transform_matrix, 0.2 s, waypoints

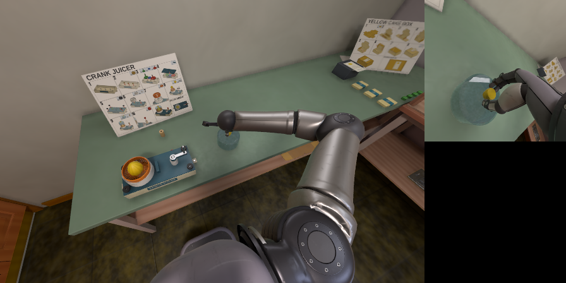R 499 -266 80, 0 0 -100, 71 -70 0, 26, tips 12 19 104, 20 58 105, 5 58 105, -8 34 55. Base. Head -22 55. Camera 118 -29 631, 53 -21 -82, -37 -93 0
matrix: 0.704 0.710 -0.001 0.499 0.710 -0.704 -0.003 -0.266 -0.003 0.001 -1.000 0.080; gripper: 0.026; thumb: 0.012 0.019 0.104; index: 0.020 0.058 0.105; middle: 0.005 0.058 0.105; ring: -0.008 0.034 0.055
base: 0.000 0.000 0.000
head: -0.383 0.958

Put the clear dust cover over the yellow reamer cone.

matrix: 0.703 0.711 -0.004 0.499 0.711 -0.703 0.007 -0.266 0.002 -0.007 -1.000 0.080; gripper: 0.003; thumb: 0.012 0.024 0.104; index: 0.020 0.050 0.105; middle: 0.005 0.051 0.105
base: 0.000 0.000 -0.001
head: -0.381 0.957
